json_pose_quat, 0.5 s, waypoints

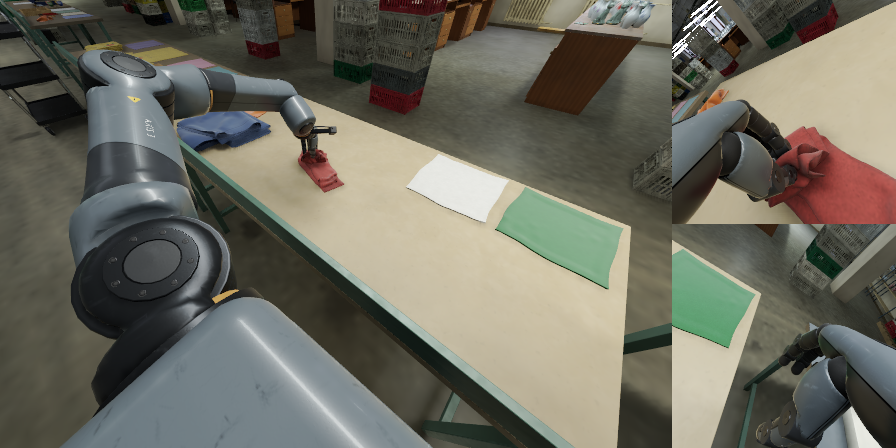R 529 -365 1000, 0 0 -100, 94 -33 0, 70, tips 17 4 123, 27 90 125, 6 90 124, -16 90 121. L 617 550 861, 7 6 -100, -77 -63 -9, 0, tips 17 -39 122, 24 -56 124, 6 -56 124, -13 -52 121. Base. Head 38 50. Camera 111 48 1311, 51 40 -77, 62 -79 0
{"right": {"position": [0.529, -0.365, 1.000], "rotation": [0.000, -0.816, -0.577, 0.001], "gripper": 0.070, "thumb": [0.017, 0.004, 0.123], "index": [0.027, 0.090, 0.125], "middle": [0.006, 0.090, 0.124], "ring": [-0.016, 0.090, 0.121]}, "left": {"position": [0.617, 0.550, 0.861], "rotation": [0.043, -0.903, 0.428, -0.019], "gripper": 0.000, "thumb": [0.017, -0.039, 0.122], "index": [0.024, -0.056, 0.124], "middle": [0.006, -0.056, 0.124], "ring": [-0.013, -0.052, 0.121]}, "base": [0.000, 0.000, 0.000], "head": [0.665, 0.873]}

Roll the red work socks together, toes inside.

{"right": {"index": [0.027, 0.090, 0.124], "ring": [-0.016, 0.091, 0.121]}, "left": {"position": [0.628, 0.561, 0.929], "rotation": [0.082, -0.910, 0.405, -0.033], "thumb": [0.021, -0.070, 0.106], "index": [0.023, -0.038, 0.116], "middle": [0.006, -0.045, 0.119], "ring": [-0.013, -0.051, 0.121]}}
